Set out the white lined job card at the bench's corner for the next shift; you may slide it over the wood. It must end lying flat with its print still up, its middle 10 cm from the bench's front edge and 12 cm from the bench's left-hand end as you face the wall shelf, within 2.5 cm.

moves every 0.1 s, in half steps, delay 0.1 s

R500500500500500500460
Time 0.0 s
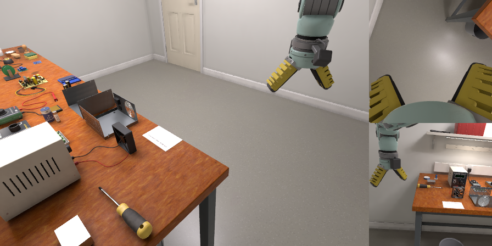C535 R567562369500600499400500500087e584503407

R495500494500502500460
R483498484500506500460e489514483
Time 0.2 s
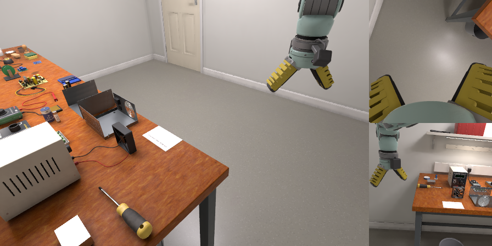C535 R567562369500600499400500500087e584503407

R459496470500514500500
R432494457500522500460
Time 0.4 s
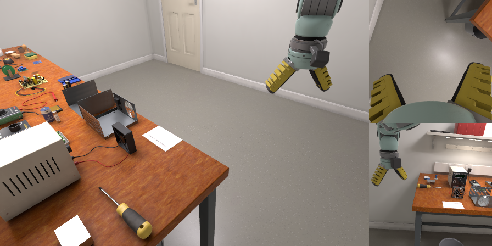C535 R565562367500600500400500503082e584504405

R410492453499526498460e471500411
R401490462499526498460e462492407
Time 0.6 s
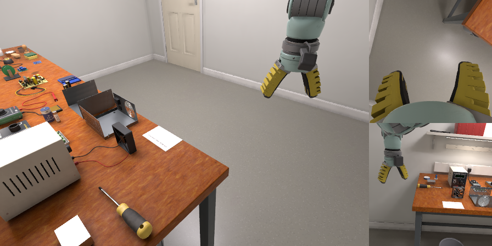C535 R557562362500600499401500512068e581506399

R397490473500526500460e451492415
R393492486500526500460e440490425
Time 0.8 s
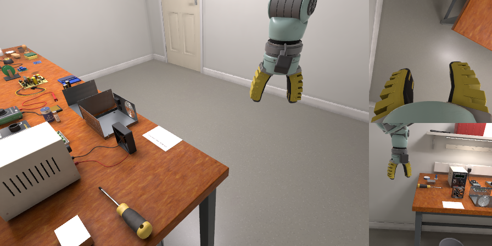C535 R546561358500600499402501521052e577505389

R393492498500524500460e430496440
R394490508500524500462e425494451
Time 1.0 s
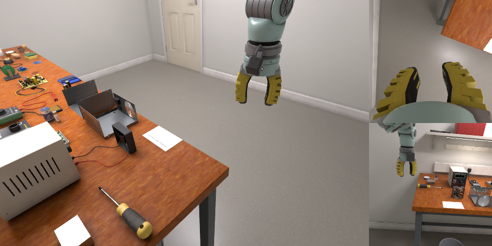C535 R534560358500600499405501530034e571505381

R395492519500522500500e420496463
R396492530500522500500e416494474
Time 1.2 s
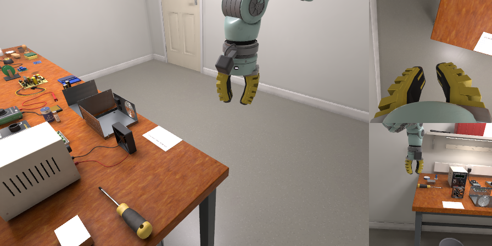C535 R523559359501600500408501538017e563504376

R399494540501522502500e417496485
R403492547498522501500e415492493
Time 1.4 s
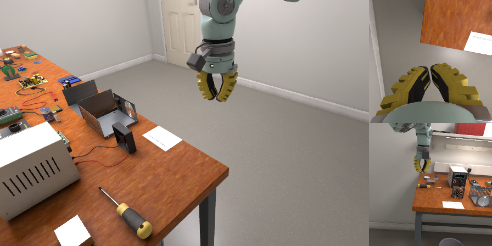C535 R512558362501600500411500545000e554504373

R408492557498520501500e417496505
R413492566500520500500e416494512
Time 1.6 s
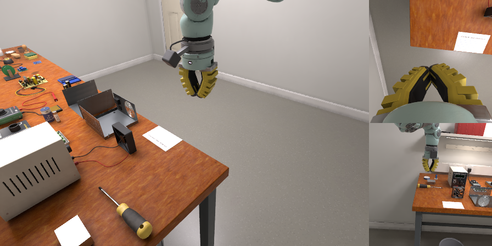C535 R502558368500600500415501552000e545503372

R422494570500520500500e421494521
R425494576500520500500e424496531
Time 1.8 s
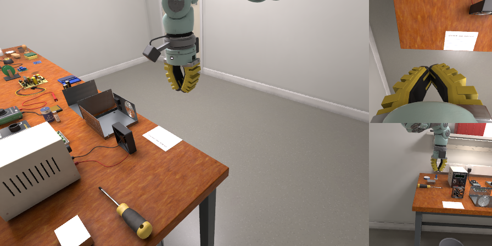C535 R493557375501600500418501558000e536503373

R431494584501520502500e426494536
R438494589501518502500e432494543
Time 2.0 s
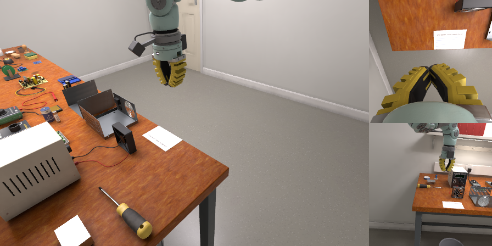C535 R485556383500600500423500564000e528502376

R454494576500514500500e446492540
R470496554498510501500e464494530
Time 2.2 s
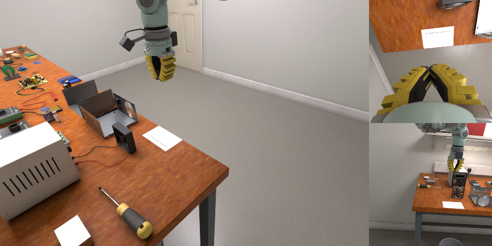C535 R480556393500600500427500568000e521502380

R485498528498506501500
hold
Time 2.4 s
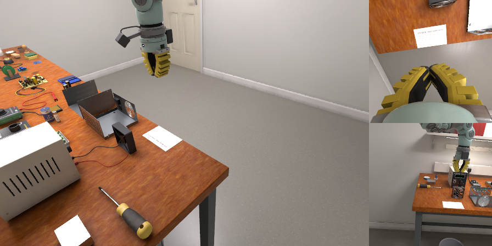C535 R477556398500600500429501571000e516501384

hold
hold
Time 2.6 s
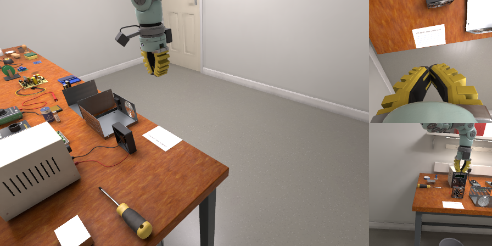C535 R477556398500600500430501571000e515501385

R500500500
R500502500
R500510500e499510498
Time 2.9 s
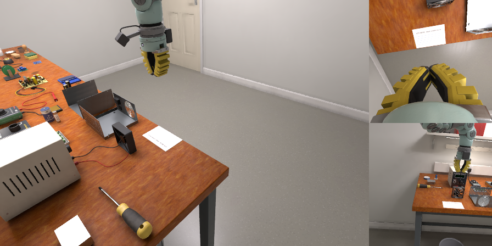C535 R477556398500600500429500571000e516501385

R500522500e499522498
R500534500e500534500
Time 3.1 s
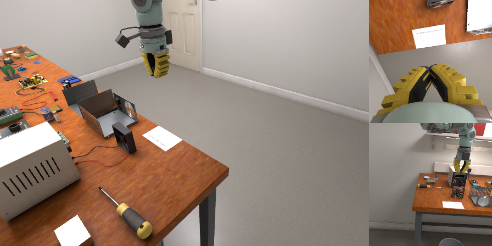C535 R477557398500600500429500571000e516502384

R498542501e500540500
R500552500e501548502
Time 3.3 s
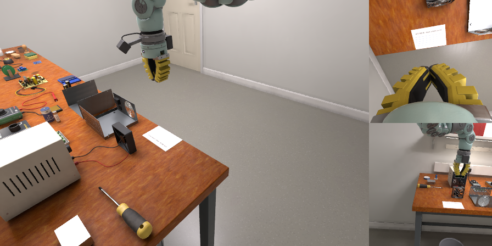C535 R477561398500600500429500571000e516505384

R500556500e501552502
R500552500e501550502
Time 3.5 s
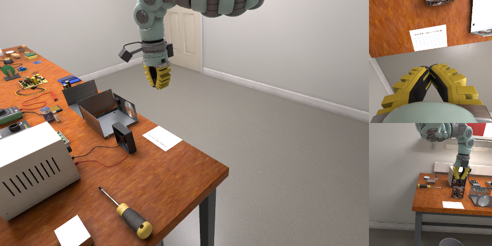C535 R477567398500600500429500571000e515510385

R500546500e500546500
R500544500e502544499
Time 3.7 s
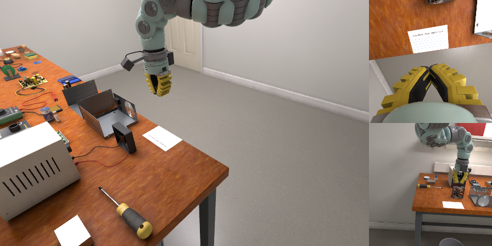C535 R477572398500600500429500571000e516516385

R500544500e502544499
R500544500e500544500
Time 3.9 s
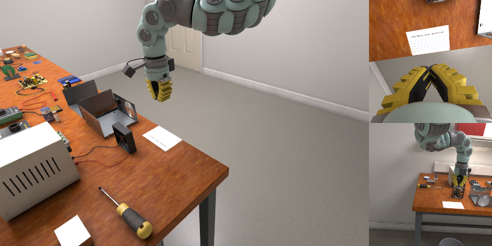C535 R477577398500600500429500571000e516520385

R500544500e500544500
R500544500e500544500
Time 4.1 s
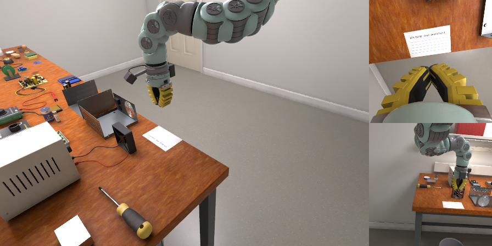C535 R477582398500600500429500571000e516525385

R500544500e500544500
R500544500e502544499
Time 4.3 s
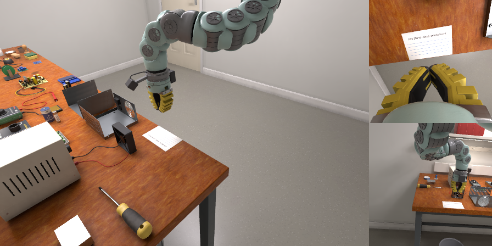C535 R477586398500600500429500571000e516530385

R500544500e502544499
R500544500e500544500
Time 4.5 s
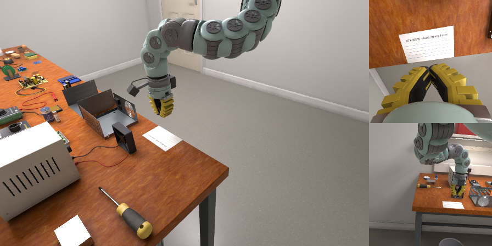C535 R477591398500600500430500571000e516534385

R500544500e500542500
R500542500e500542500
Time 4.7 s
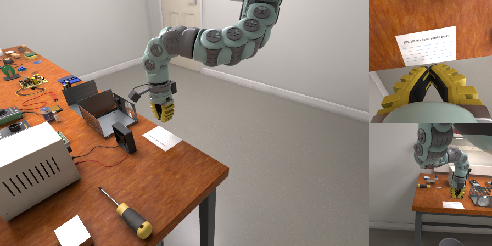C535 R477596398500600500429500571000e516539385

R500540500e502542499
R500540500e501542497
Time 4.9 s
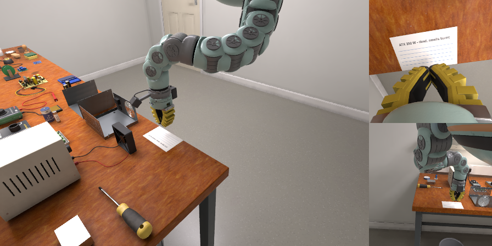C535 R477600398500600500429500571000e516544385

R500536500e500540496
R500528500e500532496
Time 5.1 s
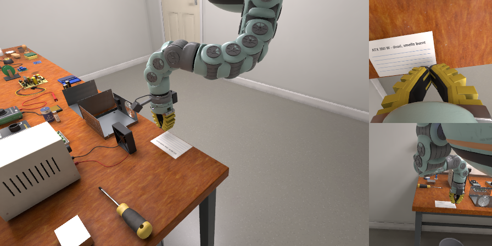C535 R477604398500600500430500571000e516548385

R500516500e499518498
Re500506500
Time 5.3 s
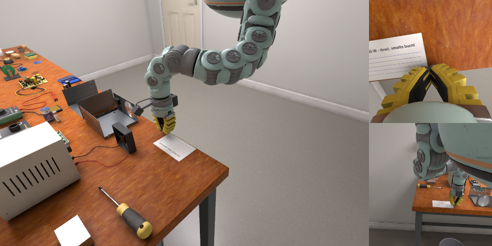C535 R477607398500600500430500571000e516552384

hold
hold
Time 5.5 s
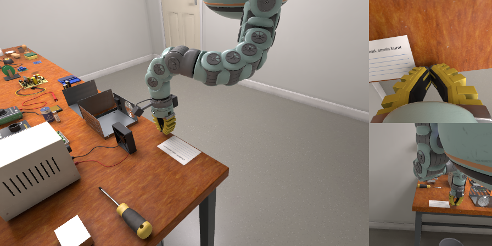C535 R477607398500600500429500571000e515552384

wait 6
R507500487
R514500475
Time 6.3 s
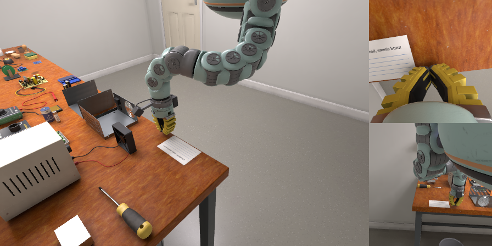C535 R477607398500600500429500571000e515552384

R525502457
R530502450
